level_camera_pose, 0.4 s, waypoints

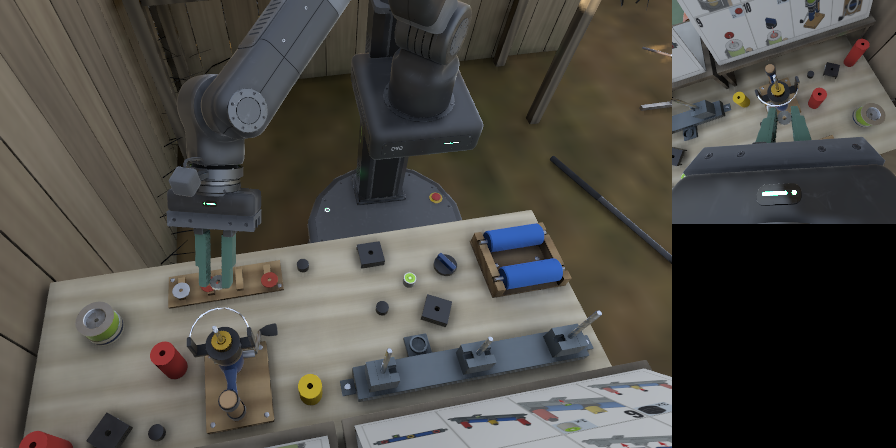R -156 561 286, -5 75 -67, -100 0 8, 19. Camera 750, 1 83 55, 100 -1 0
R461640322495575433400500508019

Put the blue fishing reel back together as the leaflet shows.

R462635307495574433400500508011
